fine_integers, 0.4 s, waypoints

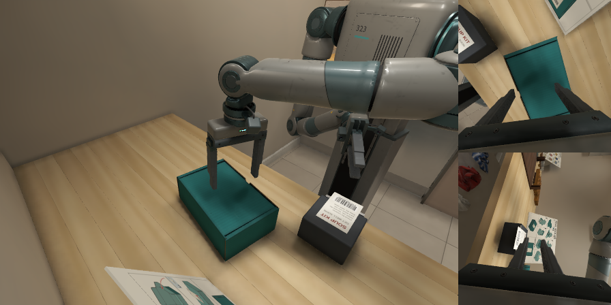R 393 196 1025, 77 62 -18, 19 5 98, 32. L 676 36 1009, 1 0 -100, 99 -16 1, 107. Base. Camera 947 400 1405, -47 -67 -57, -83 56 2
39250,19563,102542,9701,18461,15974,3197,67610,3565,100944,23897,20241,168,10663,0,0,0

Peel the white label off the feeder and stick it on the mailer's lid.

39092,20022,102499,10014,18497,15897,3197,69636,2800,102038,27179,15550,156,9176,-5,-2,-2
